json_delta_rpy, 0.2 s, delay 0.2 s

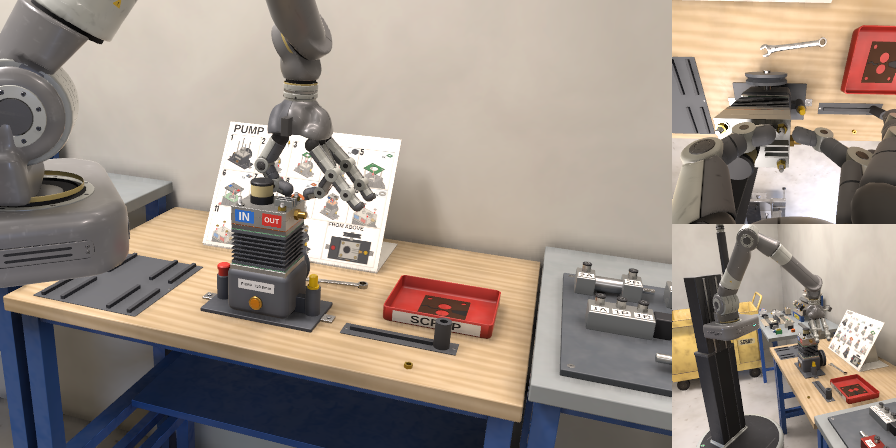R 502 205 999, 0 0 -100, 70 -72 0, 19, tips 0 -22 158, 30 124 157, 0 20 160, -30 123 158. Base. Camera 46 -879 1354, 42 85 -33, 90 -43 4

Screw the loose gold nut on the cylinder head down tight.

{"arm": {"grip": 0.06, "middle": {"middle_x": 0.0, "middle_y": -1.0, "middle_z": 0.0}}}
